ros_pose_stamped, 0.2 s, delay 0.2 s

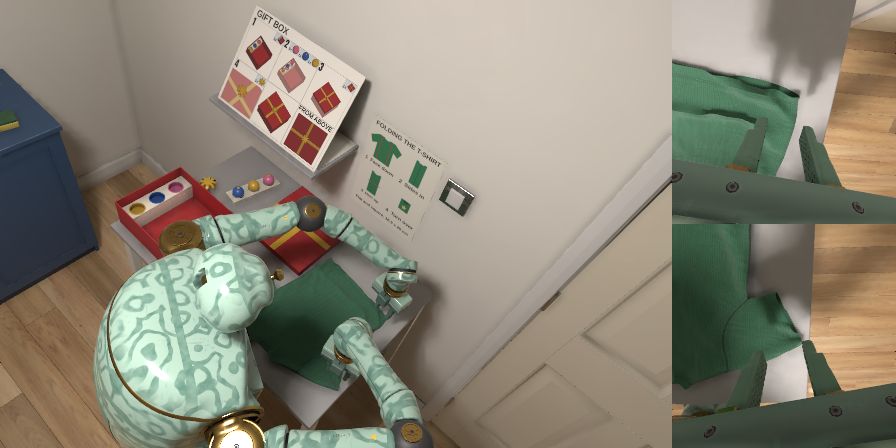R 413 -71 855, 0 0 -100, 61 -79 0, 40. L 615 60 851, 0 0 -100, 31 -95 0, 36. Base. Camera 20 -467 2097, 36 53 -77, 91 -38 16
right_pose: {position: {x: 0.4126, y: -0.0713, z: 0.8551}, orientation: {x: -0.947, y: -0.321, z: -0.001, w: 0.001}}
right_gripper: {position: 0.0400}
left_pose: {position: {x: 0.6151, y: 0.0596, z: 0.8513}, orientation: {x: 0.988, y: 0.154, z: -0.002, w: 0.001}}
left_gripper: {position: 0.0359}
base: {forward: 0.0000, left: 0.0000, turn_left: 0.000}

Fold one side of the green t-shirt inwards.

right_pose: {position: {x: 0.4180, y: -0.0768, z: 0.8271}, orientation: {x: -0.928, y: -0.372, z: -0.002, w: 0.002}}
right_gripper: {position: 0.0340}
left_pose: {position: {x: 0.6285, y: 0.0573, z: 0.8269}, orientation: {x: 0.988, y: 0.154, z: 0.000, w: 0.005}}
left_gripper: {position: 0.0313}
base: {forward: 0.0001, left: -0.0002, turn_left: 0.001}
